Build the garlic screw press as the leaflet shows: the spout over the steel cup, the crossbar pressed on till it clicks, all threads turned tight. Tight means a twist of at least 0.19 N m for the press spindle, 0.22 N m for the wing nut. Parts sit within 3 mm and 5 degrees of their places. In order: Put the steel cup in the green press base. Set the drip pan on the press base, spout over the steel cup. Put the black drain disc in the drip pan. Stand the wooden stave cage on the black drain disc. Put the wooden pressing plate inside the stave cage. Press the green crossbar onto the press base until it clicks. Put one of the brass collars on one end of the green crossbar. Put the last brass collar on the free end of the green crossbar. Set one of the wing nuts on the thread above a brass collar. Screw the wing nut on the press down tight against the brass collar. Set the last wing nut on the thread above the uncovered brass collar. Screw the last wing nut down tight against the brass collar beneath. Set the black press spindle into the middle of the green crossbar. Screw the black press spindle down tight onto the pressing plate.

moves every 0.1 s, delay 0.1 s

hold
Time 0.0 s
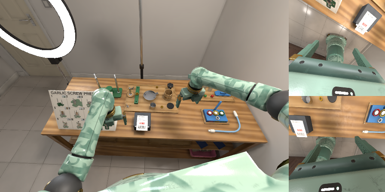C551 R560653357500600499597500523110e600575301 L461650324501600500598499522110e444608254

Le495500501
Le487499503
Le483498504
hold
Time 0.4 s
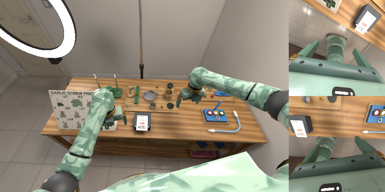C551 R560653357500600499597500523110e600575301 L461651324500600500598500522110e440607255

R500499499 L499499499
hold
hold
hold
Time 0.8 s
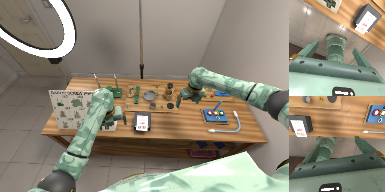C551 R560653357500600499597500523110e600575301 L461650324501600500598499522110e439607255

hold
B501501501
B503502502
B506504505
B510506507
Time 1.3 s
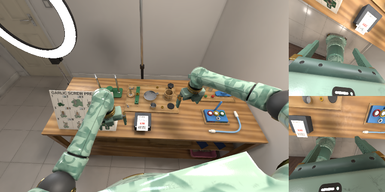C551 R560653357500600499597500523110e600575302 L460650324500600500598500522110e439607256

B513508509
B515510511
R499500500 B518512513
B520514515
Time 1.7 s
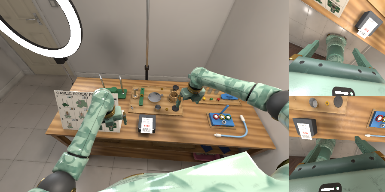C551 R560653357500600499597500523110e600575301 L460650324500600500598500522110e439607255

B523515517
B524516518
B526518519
B528519521
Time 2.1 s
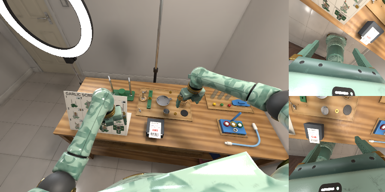C551 R560653357500600499597500523110e600575301 L460650323500600500598500522110e439607255

B529519522
B530520522
B530521522
B531521523
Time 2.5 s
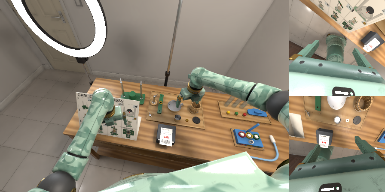C551 R560653357500600499597500523110e600575301 L460650323501600500598499522110e439607255

B531521524
B530521523
B529520522
B529519521
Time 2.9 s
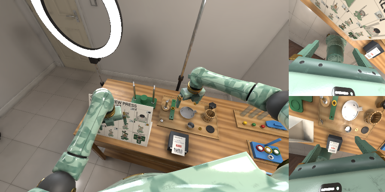C551 R560653357500600499597500523110e601575301 L461651323501600500598499522110e440607255

B528518520
B526517519
B524516518
B522515516
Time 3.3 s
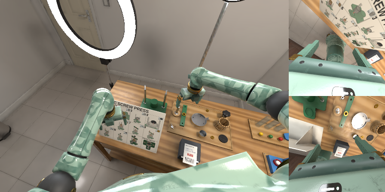C551 R560653357500600499597500523110e600575301 L461651323501600500598499522110e440607255

B520513515
B517511513
B514510511
B512508508
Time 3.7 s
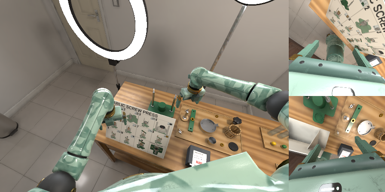C551 R560653357500600499597500523110e601575300 L461651323501600500598499522110e440607255

B509506507
B506504504
hold
hold
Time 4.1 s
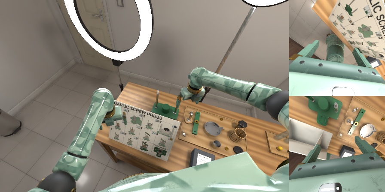C551 R560653357500600499597500523110e601575301 L461651323501600500598499522110e440607255

hold
hold
hold
hold
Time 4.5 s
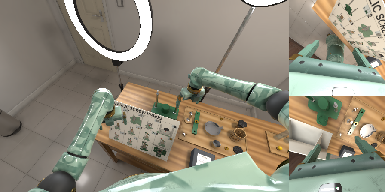C551 R560653357500600499597500523110e600575301 L461650324501600500598499522110e439607255

L499500499
L497503495500500499500
L492509487499499496500e497506486
L484517477498499494500e495511475
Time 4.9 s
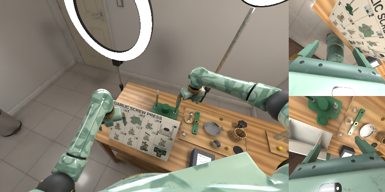C551 R560653357500600499597500523110e600575301 L458653320504600499597496523110e439609252

L475524467498498492500e493514464
L466527457498497492500e490515453
L456527447499497493500e488513443
L448525439500497496500e488509436
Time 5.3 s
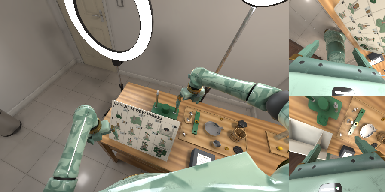C551 R560653357500600499597500523110e600575301 L442664301515599498595486527110e435614233

L442521432501497499500e488503432
L438514429501499503500e488497432
L439506431501501506500e488491436
L442498435501502508500e489487442
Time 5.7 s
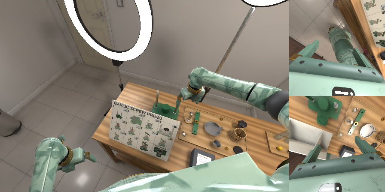C551 R560653357500600499597500523110e600575301 L417669272511599500596490527110e429614205

L449492444500503508500e490485451
L460490457500503508500e492486463
L472491469500503507500e494488474
L485494483499502504500e497493486
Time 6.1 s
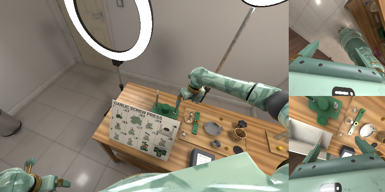C551 R560653357500600499597500523110e600575301 L402665256501600501597499523110e426608188

L494497494
hold
L500501500500500500500
L501500500
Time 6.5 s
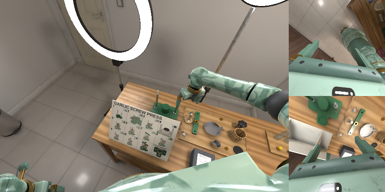C551 R560653357500600499597500523110e600575301 L401665255500600500597500523110e425607187

hold
R504496500
R512489502501499499500 L500500500
R523479504e516483497
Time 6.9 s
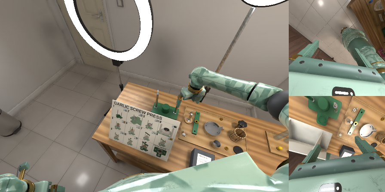C551 R562651357500600500597500524110e602574301 L401665255500600500597500523110e426607187

R535469503502499498500e524474495
R544461500502498497500e530468490
R551454495501498497500e534463483
R554449489501499497500e535459477
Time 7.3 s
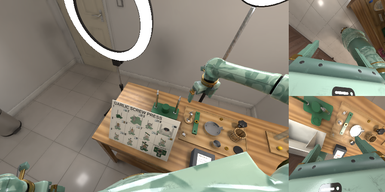C551 R582633357504600503596495526110e614560296 L401665255500600500597500523110e425607187

R555448480e535458469
R554448471499500498500e533459462
R548451463498501500500e529463456
R542456457
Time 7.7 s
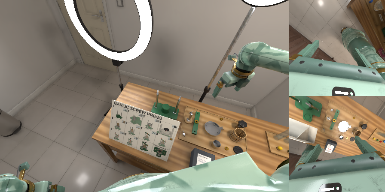C551 R602614347506600503596493526110e628543280 L401665255500600500597500523110e425607187

R534464455498501502500
R526470457498502503500e514479453
R518476461498502503500e510488457
R511483467498502503500
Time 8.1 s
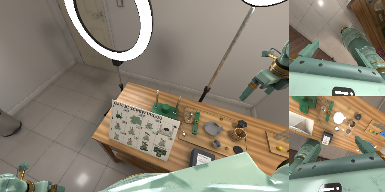C551 R613600329503600502597497524110e634534260 L401665255500600500597500523110e425607187

R507489476498501503500
R504495485
hold
hold
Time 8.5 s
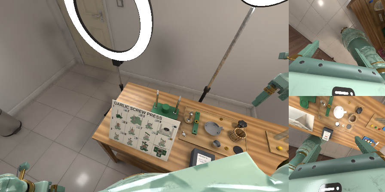C551 R615598322500600500597500523110e635532253 L401665255500600500597500523110e425607187

hold
L500501500
R500502499 L500503500
R500506499e500502500 L500506500e496505499
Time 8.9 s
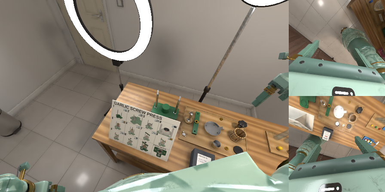C551 R615598322500600500597500523110e635532253 L401665255500600500597500523110e425607187

R500510500e499504501 L500510500e494510498
R500513500e499508501 L500513500e494513498
R500516500e499511501 L499516500e495515498
R500519500e499513501 L500519499e495518498
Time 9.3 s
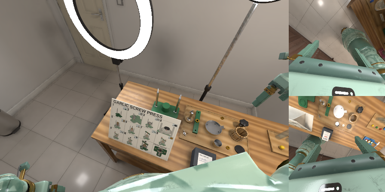C551 R615598322500600500597500523110e635528253 L401665255500600500597500523110e423605186

R500522500e499515501 L500523499e495520498
R499525500e499517502 L500525500e495520499
R499526500e499517502 L500526500e496520499
R500525500e499517502 L500524500e496520499
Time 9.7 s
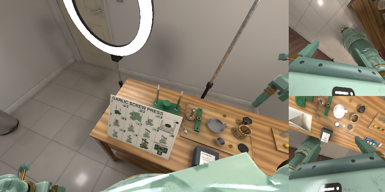C551 R615599322500600500597500523110e635526254 L401666254500600500597500523110e421604185

R500523500e499517501 L500523500e496520499
R500522500e499518501 L500522500e497520499
R500520500e499517501 L499521500e497520499
R500520500e499517501 L499520500e497519499
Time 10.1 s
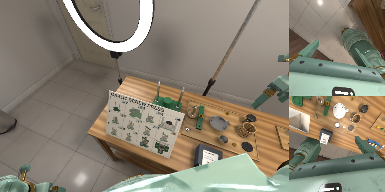C551 R615599321500600500597500523110e634524254 L401667254500600500597500523110e420603184

R500521500e499517501 L500521500e497519499
R500521500e499517501 L501521500e497519499
R500520500e499517501 L500520500e497519499
R500521500e499516501 L500521500e497519500
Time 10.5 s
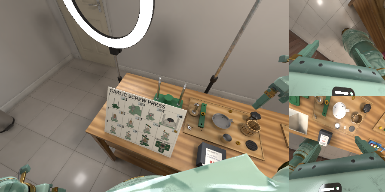C551 R616599320500600500597500523110e634523253 L402667253500600500597500523110e419604183

R500521500e499516501 L499521500e497519500
R500521500e499516501 L500521499e497519500
R500520500e498516501 L500520500e497519499
R500522499e498517502 L500522500e497520500
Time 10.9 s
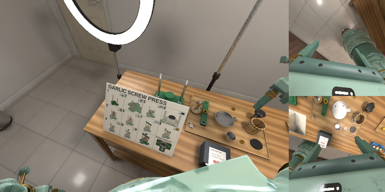C551 R616599319500600500597500523110e634521253 L402667251500600500597500523110e418603182

R500521500e498517501 L500521500e497519500
R500521500e498517502 L500521499e497519500
R500521500e498516502 L500522499e496519500
R500521499e498516502 L500522499e496519500
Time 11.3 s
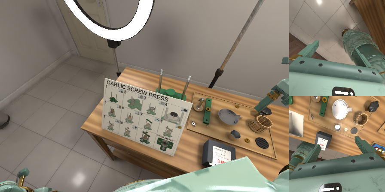C551 R616599317500600500597500523110e633519251 L402667250500600500597500523110e417601180

R499522500e498516502 L500522500e497519500
R500522500e498516503 L500521500e497519501
R500521500e497515503 L500521500e496518501
R500520500e497515503 L500521500e496518500
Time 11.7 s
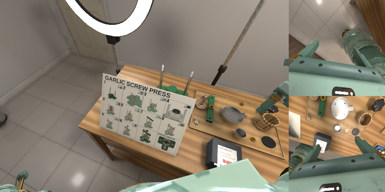C551 R617599315500600500597500523110e633515250 L403667247500600500597500523110e416599177

R500521500e497515503 L500521500e496518501
R500522500e497515503 L500521500e496518501
R500522499e497515503 L500522500e496518501
R499521500e497514503 L500521500e496518501
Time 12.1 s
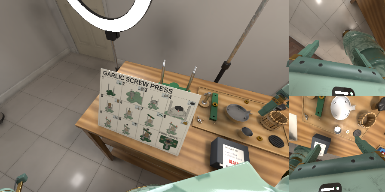C551 R617599313500600500597500523110e632513249 L403667245500600500597500523110e415598175

R500521500e496514504 L499521499e496517501
R500521500e496514504 L500521499e496517501
R500520499e496514503 L500521500e496517501
R500521500e496513504 L500521500e496517501
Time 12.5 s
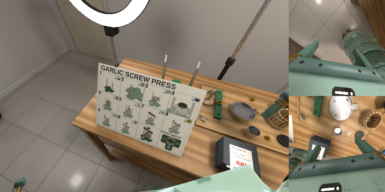C551 R618599309500600500597500523110e631508247 L404666242500600500597500523110e414595172

R500521500e495513505 L500521500e495516501
R500520500e495512504 L500520500e495516501
R500520499e494512504 L500521500e494516501
R500520499e494512504 L500520500e493515501
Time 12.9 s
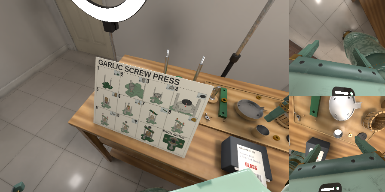C551 R619599306500600500597500523110e629505245 L405666239500600500597500523110e413594169

R500517500e493511504 L500517500e493514501
R500513500e493508503 L500513500e493511500
R500510499e494504503 L500510500e494507501
R500506499e496501503 L499507500e494503501
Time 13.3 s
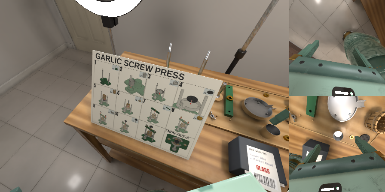C551 R620597303500600500597500523110e627501243 L406664235500600500597500523110e411590166

R500503500e497499503 Le494500501
Re499499502
hold
hold
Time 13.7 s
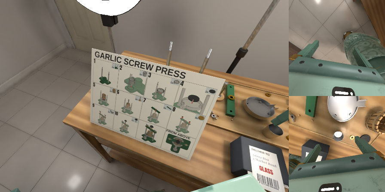C551 R620596303500600500597500523110e627499243 L405664235500600500597500523110e410589166

hold
hold
Re497494504
Re491485510
Re487480514
